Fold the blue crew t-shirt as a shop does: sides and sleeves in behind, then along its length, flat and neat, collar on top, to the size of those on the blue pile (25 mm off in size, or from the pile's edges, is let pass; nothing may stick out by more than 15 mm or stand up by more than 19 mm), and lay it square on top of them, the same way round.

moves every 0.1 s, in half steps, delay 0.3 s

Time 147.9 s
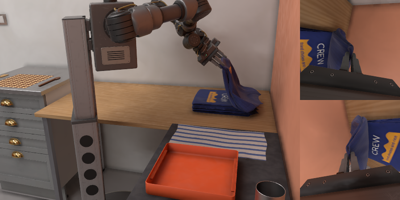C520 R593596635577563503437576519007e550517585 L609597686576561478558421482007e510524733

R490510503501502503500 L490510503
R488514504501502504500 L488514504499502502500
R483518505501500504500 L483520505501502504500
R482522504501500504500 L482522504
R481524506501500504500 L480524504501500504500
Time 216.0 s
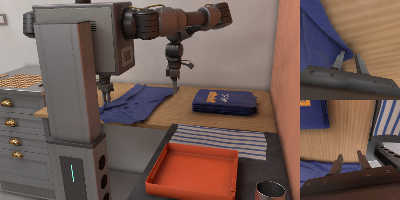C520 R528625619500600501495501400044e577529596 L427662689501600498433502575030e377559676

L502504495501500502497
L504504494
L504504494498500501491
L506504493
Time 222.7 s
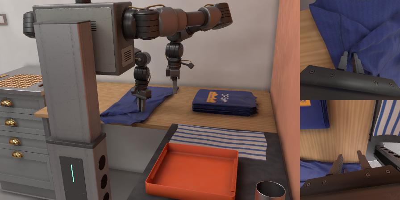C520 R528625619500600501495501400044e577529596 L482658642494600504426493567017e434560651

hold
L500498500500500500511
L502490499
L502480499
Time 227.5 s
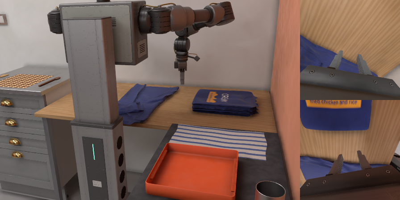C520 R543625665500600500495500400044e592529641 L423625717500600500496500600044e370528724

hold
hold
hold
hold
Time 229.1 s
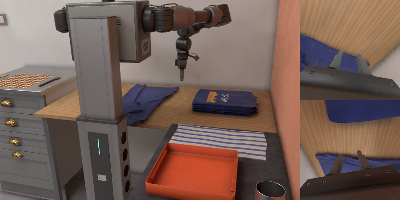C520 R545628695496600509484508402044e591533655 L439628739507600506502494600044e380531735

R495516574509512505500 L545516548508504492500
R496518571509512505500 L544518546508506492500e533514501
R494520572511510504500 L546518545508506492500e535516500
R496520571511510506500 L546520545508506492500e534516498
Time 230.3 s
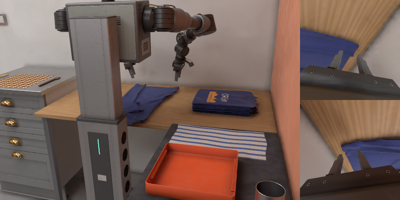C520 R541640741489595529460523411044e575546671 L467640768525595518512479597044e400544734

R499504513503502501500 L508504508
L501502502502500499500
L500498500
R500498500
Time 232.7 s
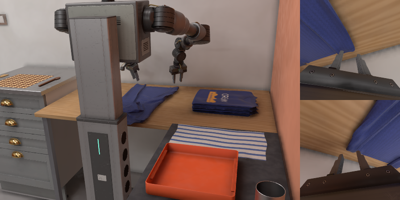C520 R542648747498594535405509471040e570559672 L470648774522594527440491580040e404556731

R502512495499534507500 L497512499493466494500
R502512495498534510500 L495512498493466494500e505510496
R502512495498534510500 L497512497496468495500
R503512497499532507500 L496510500496468495500
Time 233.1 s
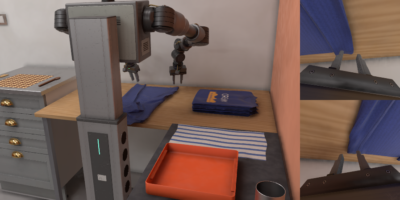C520 R542650746501594534400503494040e568561672 L469650774519594527423498563040e405560730

R500510496498526505500 L497508499494474496500
R499508498500520504500 L496508500496480495500
R499514498 L499518498
R499526498 L498526501500496500500
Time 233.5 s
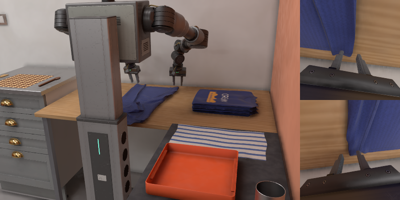C520 R543652745503595532402497519040e567565672 L468653773516595528410503543040e406562729

R500528500 L500526500
R501524502500500500500 L500524500
R502518499 L501520497
R499514498 L500514500
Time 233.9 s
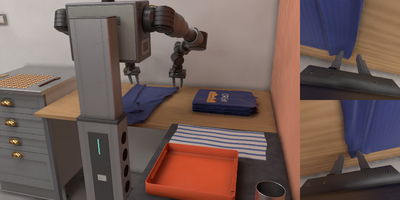C520 R543656745504595531404495527040e565568671 L467656773515595527406505534040e407565727

R499510498 L500508500
R500506500500500500495 L500504500500500500495
R498502501 L502502499
R496502502500500500490 L504502498500500500490
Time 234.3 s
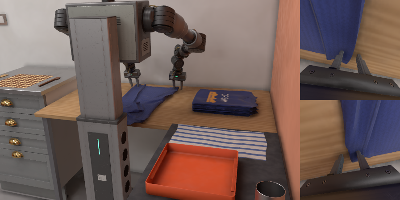C520 R543660745504595531404495528040e564570671 L468660773515595527406505534040e409568726

R495502502 L504502498
R495502502500500500495 L505502498500500500495
R492502501 L505502498
R494502501499500498495 L505502498500500500493
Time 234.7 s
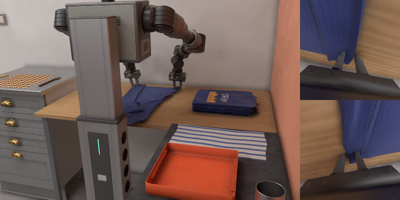C520 R543661745504595531404495528030e563570671 L468661773515595527406505534030e409568726

R495502502 L507502497
R495502502500500500492 L505502498500500500495
R495502502e496494506 L505502498
R496502502498500501494 L505502498498500501493
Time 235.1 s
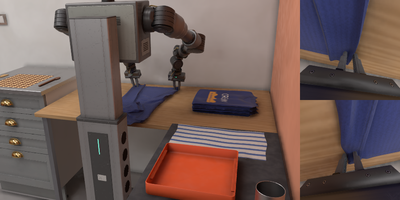C520 R541660746504595531404495528020e562570672 L469661773516595528406505534018e410568725

R495502502 L508502499
R495502502 L508502499
R495502502 L506502499
L504502498
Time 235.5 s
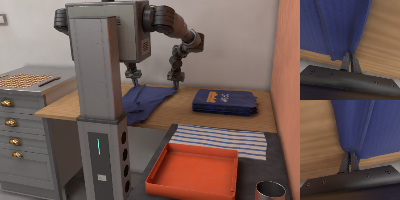C520 R540660746504595531404495528005e562569673 L470660772515595527406505534005e411568725

L504502498
R498502501
hold
hold
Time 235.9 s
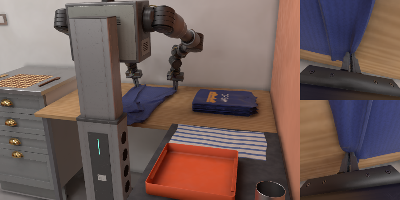C520 R539660746504595531404495528004e561569673 L471660772515595527406505534005e412568725

R500496500502500499500 L500496500502500499500
R500490500504500498500 L500490500504500500500
R502482499505500498500 L498482501506500499500
R502474499507500495500 L498474501508500499500
R504470498508500494500 L498470501508500499500e479482511
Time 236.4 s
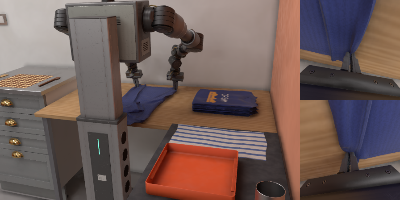C520 R539660746504595531404495528004e561569673 L471660772515595527406505534005e412568725

R500468500508500494495 L498468501511500500500
R502470499509502496500 L500468500511500500500
R502470499509500496500 L499470498511500500500
R502470499508500494500 L498470501511500500500
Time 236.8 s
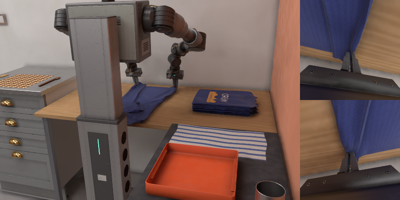C520 R539655746507593536404497527004e566567671 L471655772516593533406504534004e407565727

R500470500508500492500 L500472500511500500500
R498478501508500494500 L500478500508500499500
R501484502507500495500 L498484501506500499500
hold
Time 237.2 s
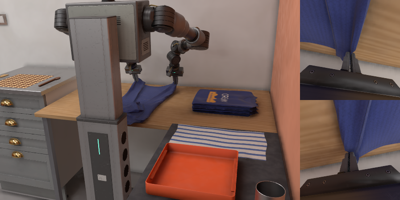C520 R540649746510590541404498527003e569566670 L471649772516590540406501535004e404563729

hold
L500500500
hold
hold
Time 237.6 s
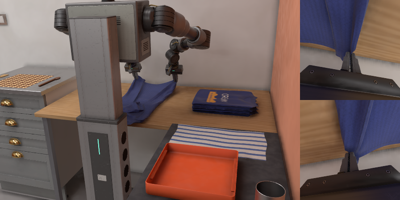C520 R540645746513588545404500528003e570565669 L471646772516588544406500534004e402562729

hold
R499500498 L502500499
hold
hold
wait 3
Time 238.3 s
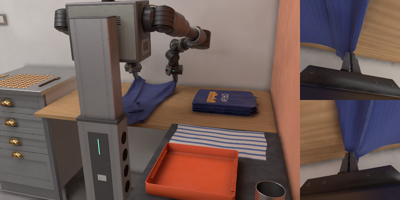C520 R540646746513588545404500528003e570565669 L471646772516588544406500534004e402562729

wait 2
R502504499498500501500 L499506498498500501500
R502512499496500502500 L497512499496500502500
R504520498495500502500 L496520502495500502500
R505526498492500501500 L496526502493500503500
R505530498490500502500 L496528502491500504500
R504530498490500502500 L496528502491500504500
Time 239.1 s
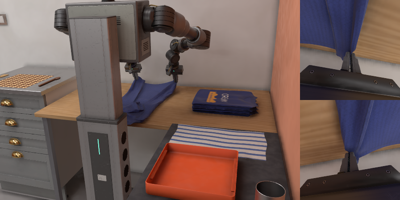C520 R540647746513589544404500528003e569565669 L471647772516589543406500534004e402563729

R504528498490500502500 L496528502491500504500
R504528498488500503500 L496530500489500505500
R504522498490500502500e480500515 L497524499490500502500
R504516498495500502500e489498509 L499516498494500501500
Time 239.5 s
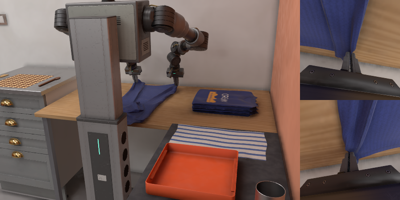C520 R541653745511592538404500528003e566567670 L470653772513592537406500534004e406565728

R500502500496500502500 L500504500496500502500
R497492499 L502494499
R494484501 L504488498
R492480501 L505486498
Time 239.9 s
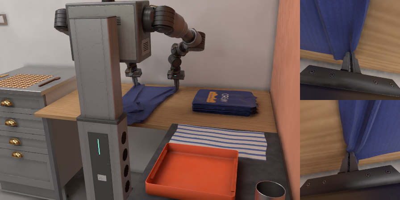C520 R542658745509594532404500528003e563568673 L469658772512594531406500534004e410567726

R486478504 L508486499
R483478505 L512486497e508486503
R477480508 L513484494
R474482509 L515484494
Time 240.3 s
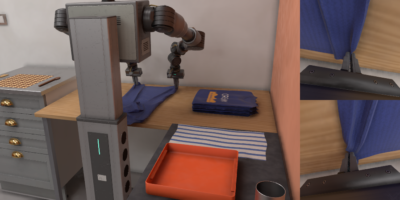C520 R541655746509595531404500528003e563567674 L470656772511595530406500535004e411566726

R465484511 L517484495
R460488513 L519488494
R460492513 L521492493
R457498512 L523496492
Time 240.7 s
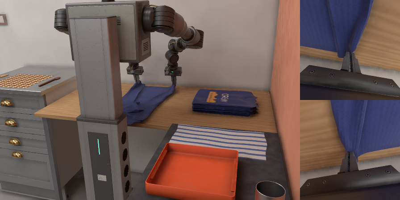C520 R536651747509595531404500528003e561565676 L473653771511595530406500535004e413563727

R457504512 L523500492
R457508512 L523504492
R465510511 L516508493
R477514508 L511510495
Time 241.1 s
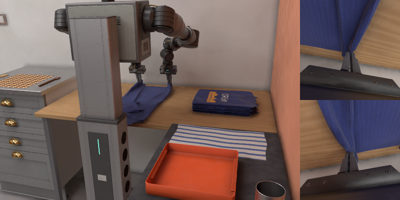C520 R528649750509595531404500528003e554565679 L477651770511595530406500535004e417563726

R491516504 L504512498
R498518501 L498514501
R505520498 L495516502
R507522497 L493518503
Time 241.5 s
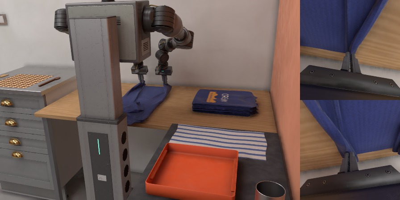C520 R521652752509595531404500528003e547567682 L481653769511595530406500535004e421564724

R508520499e501504497 L490516502
R508514499e502500499 L492512501
R504506498 L495506502
hold
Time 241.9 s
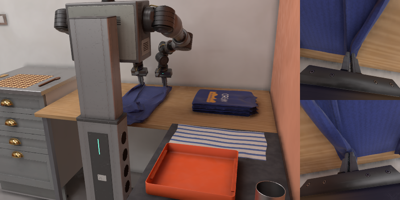C520 R521656752509595531404500528003e546569681 L480656769511595530406500535004e421565723

hold
hold
hold
R500498500502500504500 L500494500498500496500
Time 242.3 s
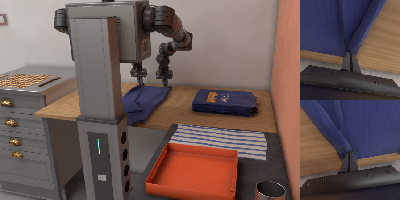C520 R522657751509595531404500528003e547569681 L479657769511595530406500535004e421566723

R502498499503500507500 L499484498499500492500
R504498498504500509500 L501472497497500488500
R502498499503498512500 L505466496494500487500
R502498499504500514500 L507460495493500484500e462482517
R502498499504500514500 L508458494494500481500e458482518
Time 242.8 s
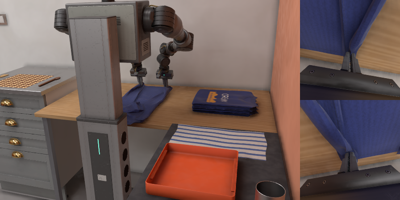C520 R523657751506594532404497528003e550569680 L479655769514594530406503535004e416565725

R504498498504500514500 L514458492494500481500
R504498498504500514500 L519462489492500482500
R504498498503500512500 L527464486492500482500
R502498499504500509500 L531470486495500483500
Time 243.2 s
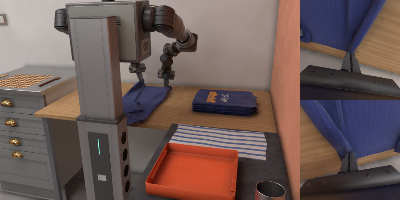C520 R523657751497594535405487528003e555570677 L480647768526593526407516534004e407562728

L533482486496500486500
R500498500 L532494488496500491500
L533504490497500493500
L529512492498500495500
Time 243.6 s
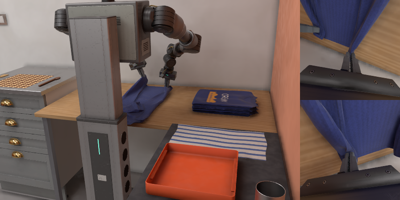C520 R524657751491593537406480527003e558571674 L485641766536591522410528533004e404562729

L521516493
L510520498
L495526502502500504500
L482532508503500507500
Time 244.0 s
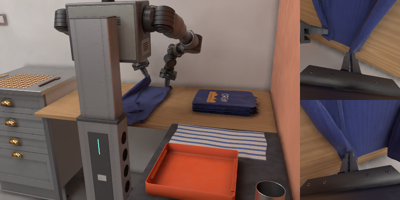C520 R524656751490592537406479527003e559571674 L491641764541589520411533532004e407564728

L474534511504500509500
L473534512504500509500
L471532513504500509500
L469532514503500507500
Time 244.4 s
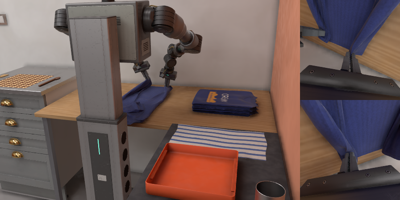C520 R524656751491592537406479527003e559571674 L491646764539590520411531533004e410566726

R500494500 L471528513503500507500
R498486501499500503500 L473522512502500505500
R496478500500500504500 L480514509502500505500e498498501
R494474501502500504500 L483510505e499496503
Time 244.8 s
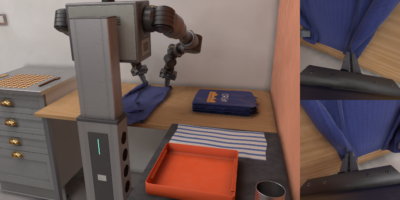C520 R524656751491592537406479527003e559571674 L484654767533592523409524533004e410569725

R492468501502498505500 L493504503
R487466501501500506500
R483468501501500508500
R479472503503500507500
